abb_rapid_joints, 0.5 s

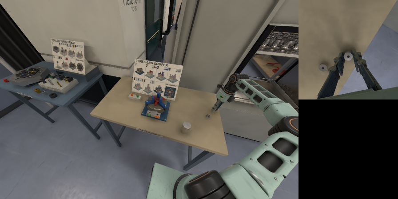R joints 52 83 81 68 100 -85 -26, 624 -199 33, 0 0 -100, 66 -75 0, 26. Torso joints 373. Base. Head 17 47. Camera -4 159 660, 66 20 -73, 30 -95 0
MoveAbsJ [51.7,82.6,81.2,68.3,100.1,-84.6,-26.0], vmax, fine, tool0;
g_MoveTo 25.5;
Set_torso [373.2];
Set_base [0.0,0.0,0.0];
Set_head [17.3,46.7];

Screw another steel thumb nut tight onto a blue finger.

MoveAbsJ [53.5,77.1,86.4,76.6,103.2,-89.7,-33.8], vmax, fine, tool0;
g_MoveTo 0.0;
Set_torso [374.2];
